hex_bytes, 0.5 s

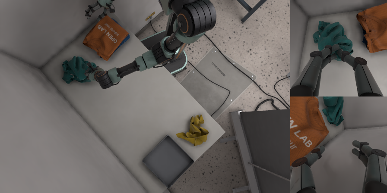R -294 1128 580, -70 49 -52, -45 -87 -21, 70, tips 0 -45 145, 12 43 146, -12 43 146. L -315 1182 276, -51 78 37, 75 19 64, 0, tips 0 4 145, 12 -7 148, -12 -8 145. Base. Camera 1322, 0 99 10, 100 0 0

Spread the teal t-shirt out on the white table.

8008008008008008007058008008008008008008008008009266CB45878C832878FFF800800800800800800800800800800800800
